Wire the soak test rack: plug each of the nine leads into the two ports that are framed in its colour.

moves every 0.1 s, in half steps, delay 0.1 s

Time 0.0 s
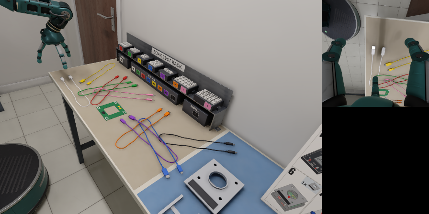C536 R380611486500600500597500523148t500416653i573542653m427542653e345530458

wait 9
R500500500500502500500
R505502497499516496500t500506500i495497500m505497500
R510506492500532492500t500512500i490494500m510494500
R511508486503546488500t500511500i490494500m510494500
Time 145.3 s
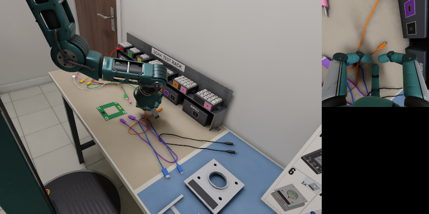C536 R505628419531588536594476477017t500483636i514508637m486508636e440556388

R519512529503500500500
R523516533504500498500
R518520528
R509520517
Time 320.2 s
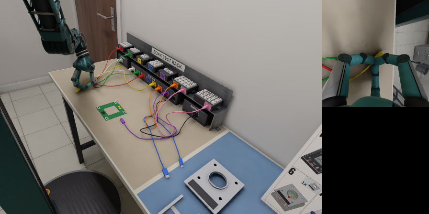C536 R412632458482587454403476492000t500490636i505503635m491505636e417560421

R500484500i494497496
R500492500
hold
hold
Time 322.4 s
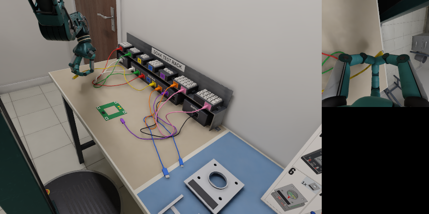C536 R413615461469587462405470510000t500491637i505503635m491505637e420548419

R513482529517564525500
R510482527516564524500
R510482524513566521500
R510484524512566520500
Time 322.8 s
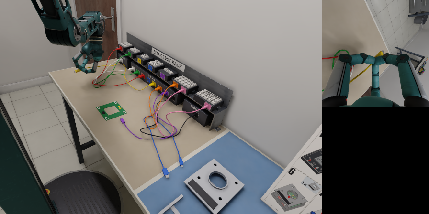C536 R415611468443582495426451547000t500491637i505503635m491505637e427550414

R512484525507568518500
R516484524500570517500
R523486519496570513500
R527488515492568511500
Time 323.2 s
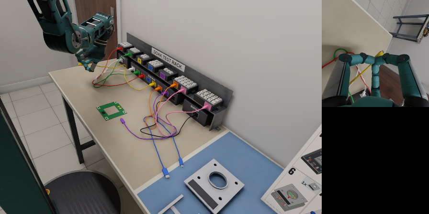C536 R417607474439573530465441573000t500491637i505503635m491505637e429553406

R527490515489568512500
R529490516487570510500
R530488515483570509500
R530488515479568510500
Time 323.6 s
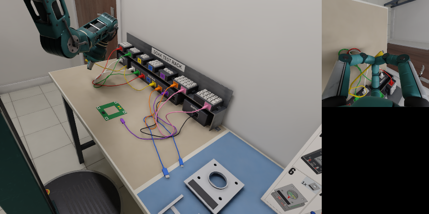C536 R424605478455572553512446583000t500491637i505503635m491505637e429554401

R530488515478566512500t500506496m508496494
R533488515478566512500
R536488515478566512500
R541494515482568510500
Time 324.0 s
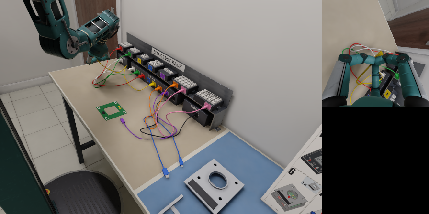C536 R431602482478578558556461573000t500491637i505503635m491505637e429554400

R551500513489570506500
R557504510494570503500
R560506510497572503500
R558506512497572503500
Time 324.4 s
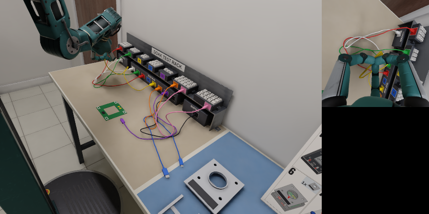C536 R442602485503583555588471539000t500491637i505503635m491505637e429554399

R558506512499570501500t500507496i493496495m508495494
R565512516503568500500t500508495i492495494m509495493
R571518521508566494500t500508494i491495493m510494492
R571524527514552488500t500509494m511494491
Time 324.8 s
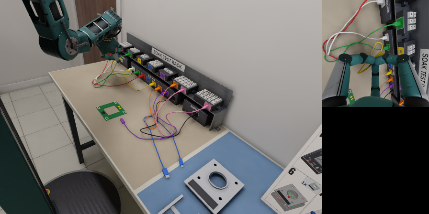C536 R456604487529584546596473489000t500491637i505503636m491505637e429554399

R564528531519536483500
R554522530515520484500
R539514526507508490500
R523506517503502494500t500508494m510494492
